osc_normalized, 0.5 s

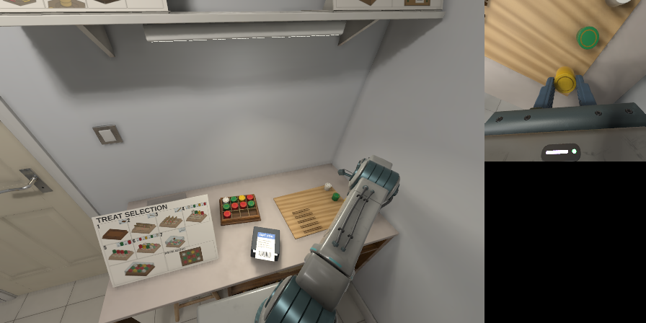R 459 -549 90, 0 -1 -100, 63 -77 1, 34. Base. Head -14 40. Camera 6 129 856, 74 -19 -64, -24 -97 0

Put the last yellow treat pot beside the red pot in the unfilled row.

[0.107, 0.635, 0.091, -0.003, -0.002, -0.001, 0.56, 0.000, 0.000, 0.000, 0.000, 0.000]
